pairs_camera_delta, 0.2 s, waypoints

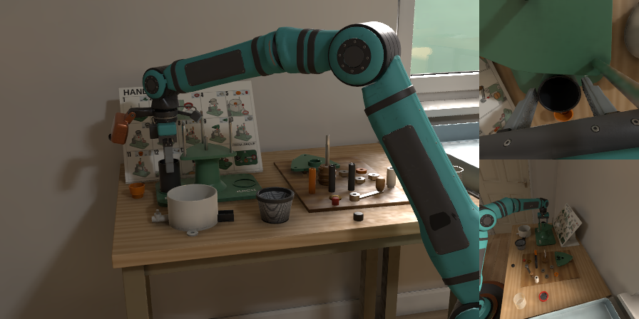R -193 12 1417, 3 96 29, 19 28 -94, 67. Camera 505, -3 -96 -29

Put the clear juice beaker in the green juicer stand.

position x=-1 y=-38 z=-11 rotation rx=+0.0 ry=+0.0 rz=-0.2
